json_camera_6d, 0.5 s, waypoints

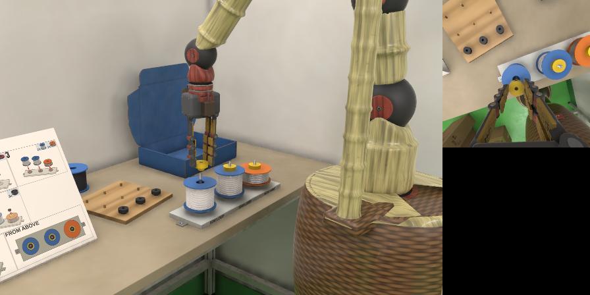R -55 29 1313, -1 95 30, 83 -16 53, 36. Base. Camera 596, 1 -95 -30
{"arm": {"position": [-0.055, 0.029, 1.313], "rotation": [-0.552, -0.255, 0.794, 0.834, -0.156, 0.529], "gripper": 0.036}, "base": [0.000, 0.000, 0.000]}

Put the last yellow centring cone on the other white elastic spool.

{"arm": {"position": [-0.057, 0.041, 1.320], "rotation": [-0.552, -0.257, 0.793, 0.834, -0.156, 0.529], "gripper": 0.025}, "base": [0.000, 0.000, 0.000]}
